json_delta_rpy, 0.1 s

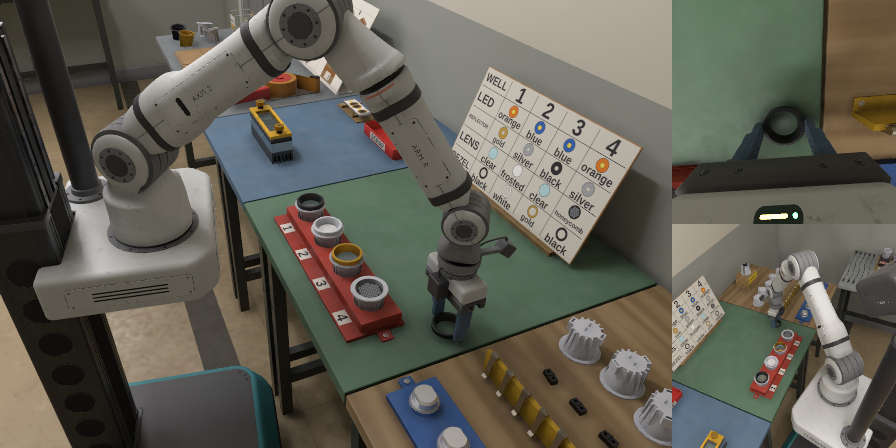R 558 -261 21, 0 0 -100, 19 -98 0, 58. Base. Camera 208 -900 727, 18 80 -58, 98 -22 1

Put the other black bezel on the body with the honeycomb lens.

{"arm": {"position": {"x": -1.7, "y": 1.0, "z": 9.0}, "grip": 0.48}}
